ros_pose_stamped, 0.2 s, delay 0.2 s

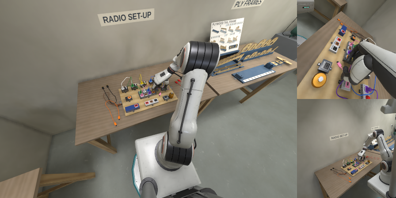R 547 -101 42, -1 0 -100, 2 100 0, 7, tips 25 46 155, 25 88 156, 9 61 106, -14 57 94, -30 55 85. Base. Camera 12 137 715, 57 -14 -81, -25 -97 0
pose: {position: {x: 0.5471, y: -0.1007, z: 0.0420}, orientation: {x: -0.010, y: -1.000, z: 0.000, w: 0.003}}
gripper: {position: 0.0074}
thumb: {thumb_x: 0.0247, thumb_y: 0.0460, thumb_z: 0.1546}
index: {index_x: 0.0251, index_y: 0.0878, index_z: 0.1564}
middle: {middle_x: 0.0089, middle_y: 0.0614, middle_z: 0.1055}
ring: {ring_x: -0.0139, ring_y: 0.0568, ring_z: 0.0938}
little: {little_x: -0.0302, little_y: 0.0552, little_z: 0.0847}
base: {forward: 0.0000, left: 0.0000, turn_left: 0.000}

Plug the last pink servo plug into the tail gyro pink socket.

pose: {position: {x: 0.5311, y: -0.0964, z: 0.0200}, orientation: {x: 0.065, y: -0.998, z: 0.001, w: -0.016}}
thumb: {thumb_x: 0.0247, thumb_y: 0.0459, thumb_z: 0.1546}
index: {index_x: 0.0248, index_y: 0.0870, index_z: 0.1565}
middle: {middle_x: 0.0088, middle_y: 0.0615, middle_z: 0.1057}
ring: {ring_x: -0.0140, ring_y: 0.0569, ring_z: 0.0934}
little: {little_x: -0.0299, little_y: 0.0551, little_z: 0.0846}
base: {forward: 0.0000, left: 0.0002, turn_left: 0.000}
